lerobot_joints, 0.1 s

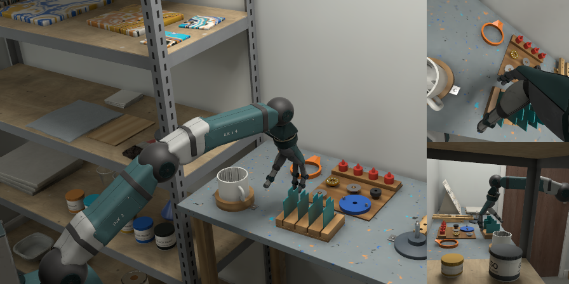R joints -3 49 43 78 -4, 701 43 90, -46 -6 -89, 88 10 -46, 96, tips 15 -12 123, 24 105 124, 6 106 125. Torso joints 478. Base. Camera -123 -1326 1074, 37 81 -46, 88 -46 -10
{"j1.pos": -2.7, "j2.pos": 49.3, "j3.pos": 43.0, "j4.pos": 78.1, "j5.pos": -3.9, "grip.pos": 100, "thumb_x.pos": 15.1, "thumb_y.pos": -12.1, "thumb_z.pos": 123.1, "index_x.pos": 24.0, "index_y.pos": 105.4, "index_z.pos": 124.3, "middle_x.pos": 6.3, "middle_y.pos": 106.3, "middle_z.pos": 125.3, "t1.pos": 477.7, "forward.pos": 0.0, "left.pos": 0.0, "turn_left.pos": 0.0}

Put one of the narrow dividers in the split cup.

{"j1.pos": -2.6, "j2.pos": 48.3, "j3.pos": 49.7, "j4.pos": 72.1, "j5.pos": -4.0, "grip.pos": 100, "thumb_x.pos": 15.1, "thumb_y.pos": -12.0, "thumb_z.pos": 123.1, "index_x.pos": 24.1, "index_y.pos": 105.5, "index_z.pos": 124.3, "middle_x.pos": 6.1, "middle_y.pos": 106.3, "middle_z.pos": 125.3, "t1.pos": 477.8, "forward.pos": 0.0, "left.pos": 0.0, "turn_left.pos": 0.0}
